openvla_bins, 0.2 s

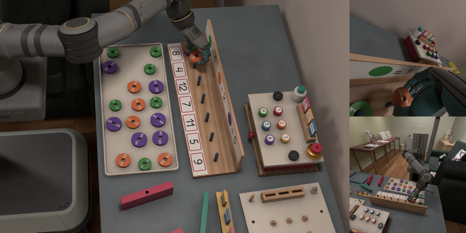R 63 -177 1446, -6 51 86, 72 62 -31, 33, tips 12 17 104, 17 63 105, 3 62 105. Base. Camera 1226, 6 -51 -86

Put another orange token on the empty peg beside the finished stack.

128 129 130 128 128 128 58 128 128 128 128 128 128 128 128 128 128 128 128
